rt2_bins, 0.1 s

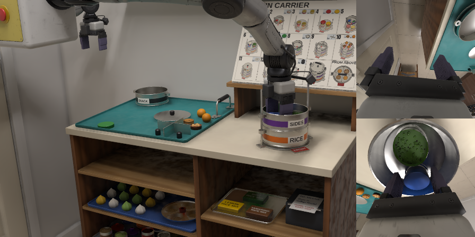R 439 -602 98, 0 0 -100, -53 -85 0, 65. L 559 300 239, 0 0 -100, 0 -100 0, 94. Base. Camera -860 -1215 532, 76 58 -29, 60 -80 -5

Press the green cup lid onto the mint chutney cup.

0 128 128 142 128 128 128 80 128 128 128 128 128 128 0 128 128 128
